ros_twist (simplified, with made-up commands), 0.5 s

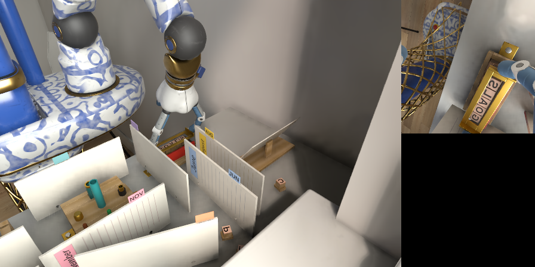R 124 -319 81, 5 36 -93, -18 -91 -36, 129, tips 0 -82 146, 39 24 148, -77 43 144. Base. Camera -192 -813 470, 51 63 -59, 76 -65 -5

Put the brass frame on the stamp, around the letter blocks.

twist: {linear: {x: -0.005, y: 0.004, z: -0.003}, angular: {x: 0.00, y: 0.00, z: 0.03}}
gripper: {position: 0.114}
thumb: {thumb_x: 0.000, thumb_y: 0.000, thumb_z: 0.000}
index: {index_x: 0.000, index_y: 0.000, index_z: 0.000}
middle: {middle_x: 0.000, middle_y: 0.000, middle_z: 0.000}
cmd_vel: {linear: {x: 0.000, y: 0.000}, angular: {z: 0.000}}
